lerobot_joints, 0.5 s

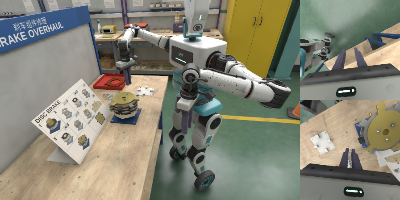R joints 120 52 -114 113 -74 84 -53, 413 -235 168, 0 0 -100, 94 33 0, 12. L joints 93 75 -76 115 98 -105 -19, 380 360 189, 0 0 -100, 86 50 0, 36. Torso joints 396. Base. Camera 767 798 707, -37 -75 -54, -88 47 -6
{"right_j1.pos": 119.5, "right_j2.pos": 52.0, "right_j3.pos": -113.6, "right_j4.pos": 113.2, "right_j5.pos": -73.5, "right_j6.pos": 83.5, "right_j7.pos": -52.6, "right_grip.pos": 10, "left_j1.pos": 92.9, "left_j2.pos": 75.0, "left_j3.pos": -76.4, "left_j4.pos": 115.0, "left_j5.pos": 97.7, "left_j6.pos": -104.6, "left_j7.pos": -18.8, "left_grip.pos": 28, "t1.pos": 395.9, "forward.pos": 0.0, "left.pos": 0.0, "turn_left.pos": 0.0}

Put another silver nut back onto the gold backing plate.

{"right_j1.pos": 111.4, "right_j2.pos": 33.5, "right_j3.pos": -105.3, "right_j4.pos": 91.9, "right_j5.pos": -72.5, "right_j6.pos": 86.6, "right_j7.pos": -119.9, "right_grip.pos": 0, "left_j1.pos": 92.8, "left_j2.pos": 75.0, "left_j3.pos": -76.5, "left_j4.pos": 115.0, "left_j5.pos": 97.7, "left_j6.pos": -104.5, "left_j7.pos": -18.8, "left_grip.pos": 28, "t1.pos": 396.5, "forward.pos": 0.0, "left.pos": 0.0, "turn_left.pos": 0.0}
